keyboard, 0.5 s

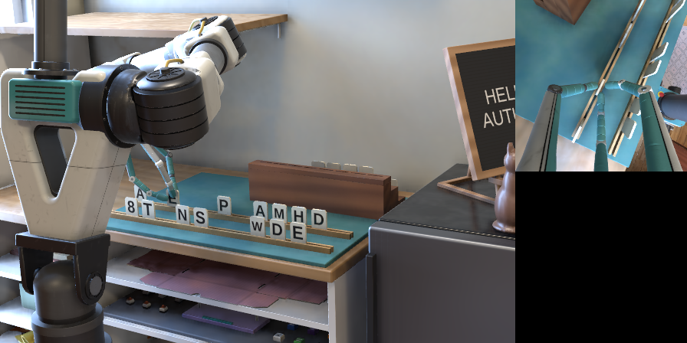R -226 561 1877, 48 87 -12, -52 17 -84, 16, tips 0 -14 199, 13 8 199, -13 7 199. Base. Camera 615, -1 27 96, 100 5 0

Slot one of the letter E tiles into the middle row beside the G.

> f2 x14 thumb 0 1 0 index -5 -2 0 middle 5 -4 0
